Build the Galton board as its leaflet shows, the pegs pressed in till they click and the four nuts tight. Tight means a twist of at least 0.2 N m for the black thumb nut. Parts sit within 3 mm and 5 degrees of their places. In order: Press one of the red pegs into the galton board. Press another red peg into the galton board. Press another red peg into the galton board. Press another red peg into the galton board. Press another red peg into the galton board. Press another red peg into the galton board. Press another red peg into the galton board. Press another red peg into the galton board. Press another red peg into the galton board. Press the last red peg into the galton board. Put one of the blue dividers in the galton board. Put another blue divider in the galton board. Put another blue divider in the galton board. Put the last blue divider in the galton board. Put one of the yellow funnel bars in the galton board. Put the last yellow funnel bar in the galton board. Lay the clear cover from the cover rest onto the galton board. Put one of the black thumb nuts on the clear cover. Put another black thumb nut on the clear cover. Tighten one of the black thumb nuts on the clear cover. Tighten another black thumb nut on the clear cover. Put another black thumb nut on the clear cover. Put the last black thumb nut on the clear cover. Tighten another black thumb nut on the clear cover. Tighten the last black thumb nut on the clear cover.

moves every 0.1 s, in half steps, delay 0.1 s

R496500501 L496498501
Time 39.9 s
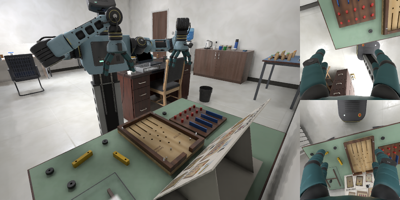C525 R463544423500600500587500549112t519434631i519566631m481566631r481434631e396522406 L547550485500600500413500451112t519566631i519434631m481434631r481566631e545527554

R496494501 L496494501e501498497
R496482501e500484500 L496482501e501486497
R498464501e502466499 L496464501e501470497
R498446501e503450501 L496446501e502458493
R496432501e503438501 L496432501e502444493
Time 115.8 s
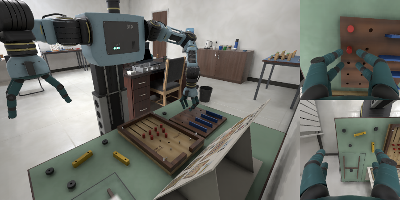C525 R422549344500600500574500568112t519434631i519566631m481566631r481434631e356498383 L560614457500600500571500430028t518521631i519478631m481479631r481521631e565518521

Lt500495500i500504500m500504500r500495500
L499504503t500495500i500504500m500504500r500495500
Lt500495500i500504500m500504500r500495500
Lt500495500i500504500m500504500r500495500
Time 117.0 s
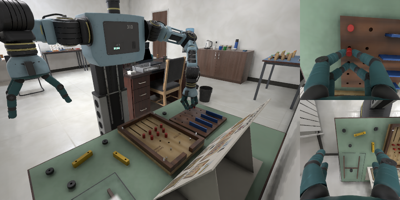C525 R422549345500600500574500568112t519434631i519566631m481566631r481434631e356498383 L559609456500600500571500430008t518510630i519486630m481493628r481504628e565515522

L428458400t500486494i500522490m500515492
L409482375r500485492
L403492364t500487494i500521490m500514492r500486492e518552355
L400496361
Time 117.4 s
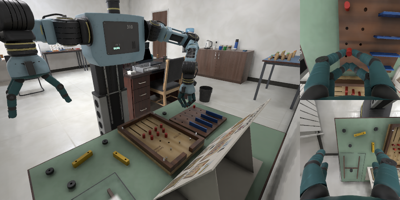C525 R422549345500600500574500568112t519434631i519566631m481566631r481434631e356498383 L548603441500600500571500430008t518510630i519486631m481493629r481504628e568522506

L400496361498500501500i500520491m500513493r500487493
L398496362
L398496362t500488495
L398498362
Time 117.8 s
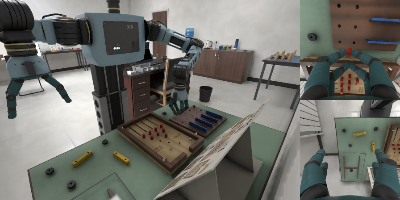C525 R422549344500600500574500568112t519434631i519566631m481566631r481434631e356498383 L533603419500600501571500430008t518510630i519486631m481493628r481504628e566529481

L398498362
L401498365
L406498372
L420508392
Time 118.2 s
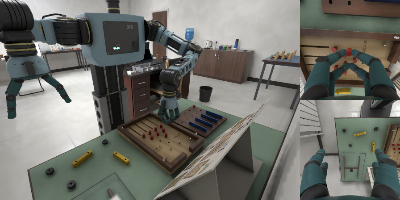C525 R422549344500600500574500568112t519434631i519566631m481566631r481434631e356498383 L517603397500600501571501430008t518510630i519486631m481493628r481504628e554533458

L436520416
L460532447
L481538473
L494530491
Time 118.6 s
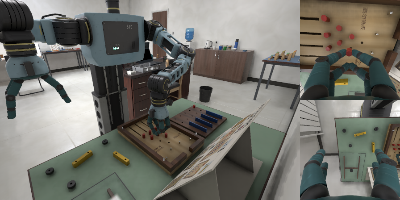C525 R422549344500600500574500568112t519434631i519566631m481566631r481434631e356498383 L507606383500600501571500430008t518510630i519486631m481493628r481504628e543535448

hold
hold
L501502502
hold
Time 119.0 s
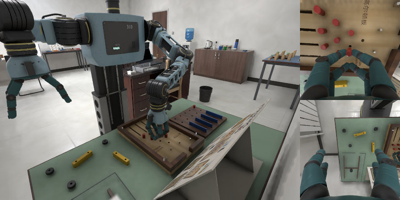C525 R422549344500600500574500568112t519434631i519566631m481566631r481434631e356498383 L507609382500600500571500429008t518510630i519486631m481493628r481504628e542536448

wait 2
L501504502503500501500
L503508501503500503500
L503512501505500502500
L503514501505500502500
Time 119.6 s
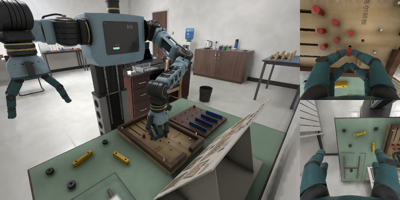C525 R422549344500600500574500568112t519434631i519566631m481566631r481434631e356498383 L507610382499600501571501429008t518510630i519486631m481493628r481504628e541536448

L501514502
L501514502
L501514502
L501514502
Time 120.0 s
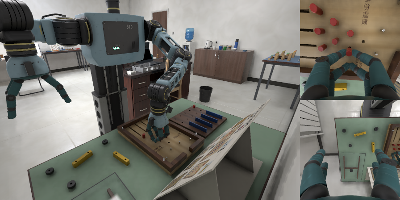C525 R422549344500600500574500568112t519434631i519566631m481566631r481434631e356498383 L507612382499600503571503430008t518510630i519486631m481493628r481504628e540537447

L501514502
L501516502
L501516504
L501520504
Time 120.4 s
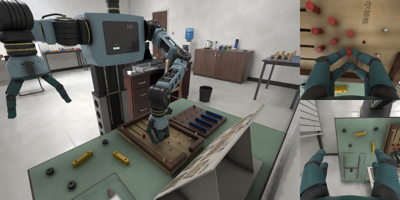C525 R422549345500600500574500568112t519434631i519566631m481566631r481434631e356498383 L507614382499600503571503430008t518510630i519486630m481493628r481504628e539538447

hold
hold
hold
hold
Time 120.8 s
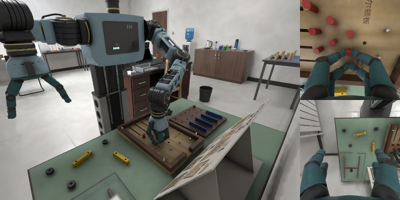C525 R422549344500600500574500568112t519434631i519566631m481566631r481434631e356498383 L507615382499600504571503430008t518510630i519486630m481493628r481504628e538538447

Lt500492497i500513495m500509496r500491496
L499504503t500498499i500503499m500502499r500498499
L499502503t500502500i500498500m500498500r500502500
L499500503t500504500i500497500m500497500r500504500
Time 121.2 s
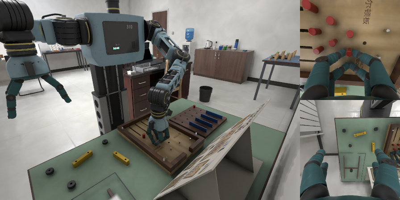C525 R422549344500600500574500568112t519434631i519566631m481566631r481434631e356498383 L507616382499600503571503430010t518511630i519485631m481492629r481505629e538538447

L501496502t500507500i500494500m500493500r500509500
L501490504t500516500i500485500m500486501r500517501
L501472504i500489501m500486502r500516502e513484499
L506454509t500508501i500495501m500488502r500512502
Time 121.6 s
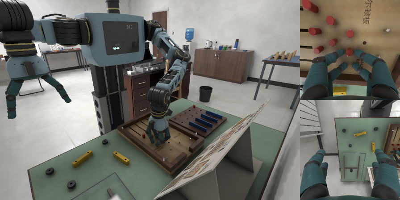C525 R422549344500600500574500568112t519434631i519566631m481566631r481434631e356498383 L507614382499600503571503430034t518524630i519474631m481481630r481519630e539538447

L521442532r500507501
L544444562500502500500i500501500r500504501
L571460597
L591478625500504500500
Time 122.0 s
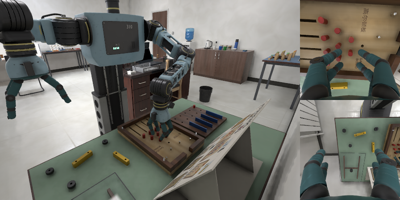C525 R422549344500600500574500568112t519434631i519566631m481566631r481434631e356498383 L513606389499600502571502429036t518526631i519474631m481475631r481525631e549534454

L602492643
L605498650500502500500
L605500652500502500500e571464652
L605500652
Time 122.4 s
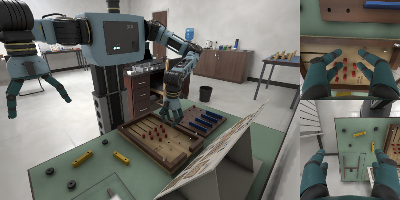C525 R422549344500600500574500568112t519434631i519566631m481566631r481434631e356498383 L529605411499600501570501428036t518526631i519474631m481475631r481526631e563531477

L607500651500504500500
L608500653
L608500653
L606500654501502497500
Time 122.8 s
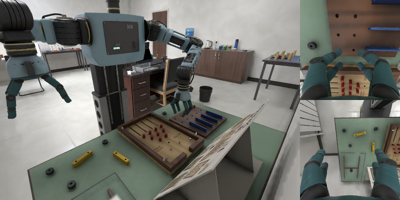C525 R422549344500600500574500568112t519434631i519566631m481566631r481434631e356498383 L546605435499600500568501427036t518526631i519474631m481475631r481526631e568523503

L602500649499502498500
L600500643
L589504626500502500500
L575508608
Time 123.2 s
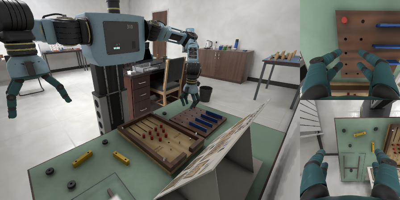C525 R422549345500600500574500568112t519434631i519566631m481566631r481434631e356498383 L562605457499600499568500426036t518526631i519474631m481475631r481526631e564514524

L551520574
L530530544501502497500
L513526521
hold
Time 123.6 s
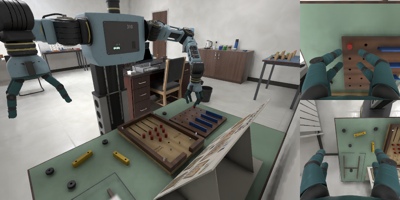C525 R422549345500600500574500568112t519434631i519566631m481566631r481434631e356498383 L568609466500600500567500426036t518526631i519474631m481475631r481526631e562511529

hold
hold
L498500501
hold
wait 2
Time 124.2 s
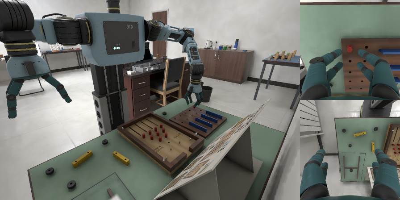C525 R422549345500600500574500568112t519434631i519566631m481566631r481434631e356498383 L569610466500600500567500425036t518526631i519474631m481475631r481526631e562512529

L498514501t500494500i500506500m500505500r500495500
L497528499
L497536499t500494500m500505500r500495500
L498534501t500494500i500506500m500505500r500495500
L499522503t500494500i500506500m500505500r500495500
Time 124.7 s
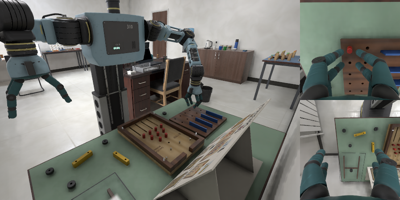C525 R422549345500600500574500568112t519434631i519566631m481566631r481434631e356498383 L568614466500600500567500425025t518520631i519479631m481479631r481521631e563514527

Lt500494500m500505500r500495500
Lt500494500i500506500m500505500r500495500
Lt500494500i500506500m500505500r500495500
Li500506500m500505500r500495500
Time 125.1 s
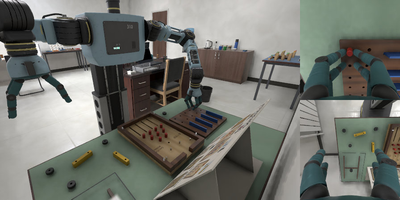C525 R422549345500600500574500568112t519434631i519566631m481566631r481434631e356498383 L568616466500600500567500425012t518513632i519485631m481485631r481516631e563514527

Lt500499499i500500499m500505500r500495500
Lt500492496i500512495m500509496r500490496
L498498501t501485493i500522489m500517491r500483491
L498478501i500523489m500517491r500483491
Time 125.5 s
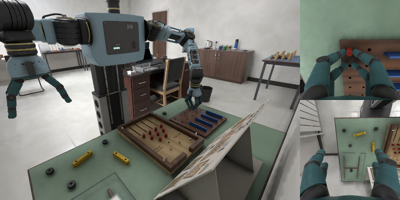C525 R422549344500600500574500568112t519434631i519566631m481566631r481434631e356498383 L568616466500600500567500425010t518511631i519486631m481492630r481508630e563514527

L497456497i500522490m500512494r500488494
L488430481498498501500i500521491m500511495r500490495
L474420456t500488495m500510495
L450434417i500520491
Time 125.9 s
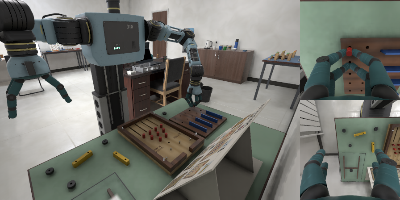C525 R422549345500600500574500568112t519434631i519566631m481566631r481434631e356498383 L568609465500600499567499426008t519510631i519486631m481494628r481506628e562512529

L428460382e534532413
L413482356m500509495r500491495e541548376
L408494345t499489495i500519491
L406496344m500509496r500491496
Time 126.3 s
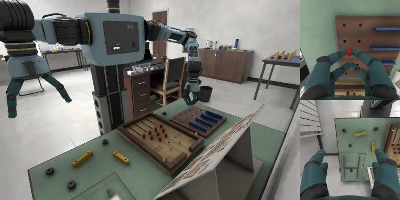C525 R422549345500600500574500568112t519434631i519566631m481566631r481434631e356498383 L557603447500600500567500426008t519510631i519486631m481494628r481506628e568518513

L404496345500498500500
L402496345
L401496343
L401498343
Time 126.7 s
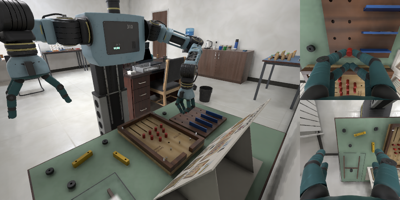C525 R422549345500600500574500568112t519434631i519566631m481566631r481434631e356498383 L542602422500600501568501427008t518511631i519486631m481494628r481506628e567527487

L403496343e441524336
L405496346
L408498354
L419506373
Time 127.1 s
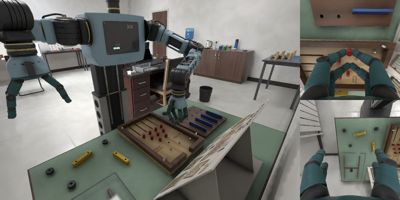C525 R422549344500600500574500568112t519434631i519566631m481566631r481434631e356498383 L527602396500600501568501427008t518511631i519486631m481494628r481506628e557530461

L433518397
L457532435496498501500
L478540466
L495532487
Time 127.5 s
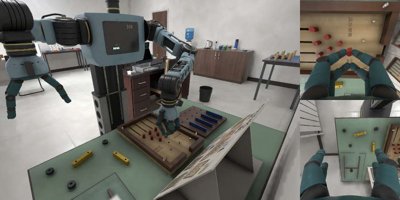C525 R421549344500600500574500568112t519434631i519566631m481566631r481434631e356498383 L517605380500600501568501427008t518511631i519486631m481494628r481506628e545533449

L502520499497500499500
hold
hold
hold
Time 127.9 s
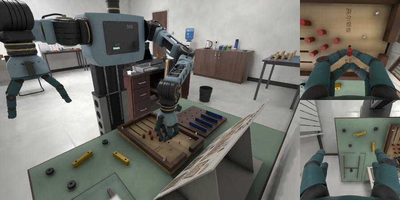C525 R422549344500600500574500568112t519434631i519566631m481566631r481434631e356498383 L517609379500600500569500427008t518511631i519486631m481494628r481506628e544534448

hold
hold
L501504502503500501500
L501508502505500502500
L500512500506500504500
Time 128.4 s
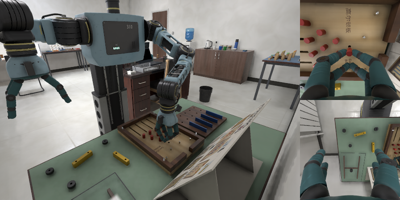C525 R422549344500600500574500568112t519434631i519566631m481566631r481434631e356498383 L517609379500600501568501427008t518511631i519486631m481494628r481506628e543534448

L502514499506500504500
L501514502
L499514503
L500514504
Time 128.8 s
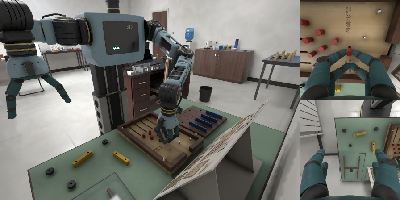C525 R422549344500600500574500568112t519434631i519566631m481566631r481434631e356498383 L517611379498600504568504427008t518511631i519486631m481494628r481506628e541535447

L500514504
L501514504t501490496m500508496r500492496
L501514502
L501516502
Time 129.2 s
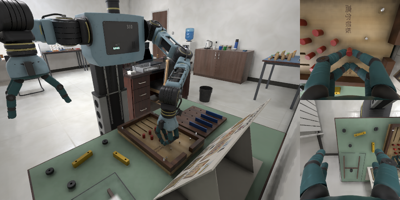C525 R422549344500600500574500568112t519434631i519566631m481566631r481434631e356498383 L517614379498600504568504427008t518511631i519486631m481494628r481506628e540535447

L501518502
L501518504t500489495i501520491m500509495r500491495
hold
L501512504t499487495i501521491m500511495r500489495
